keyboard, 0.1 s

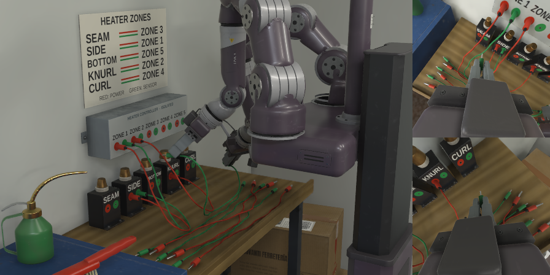R 69 563 1802, -37 72 59, 84 0 54, 9. L -87 447 1524, -70 71 10, 15 1 99, 10. Base. Camera 680, 0 26 97, 100 1 0

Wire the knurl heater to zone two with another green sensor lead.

R> a6 r2 s5 q4 x9 L> a2 r6 w18 e2 x10
